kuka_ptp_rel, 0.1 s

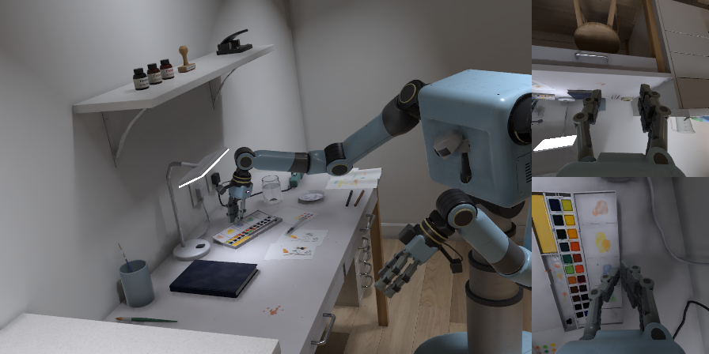R joints 42 40 64 30 -88 140, 583 -595 31, 27 -12 -95, 37 -90 22, 1. L joints 18 7 129 -152 98 159, 512 178 125, 61 -36 -71, 57 82 7, 61. Torso joints 327. Camera 1112 1073 781, -35 -88 -33, -90 41 -15

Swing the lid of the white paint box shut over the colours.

R: PTP_REL {A1 -3.52, A2 -0.50, A3 6.02, A4 -4.82, A5 1.38, A6 2.10}
R: GRIP(0.0)
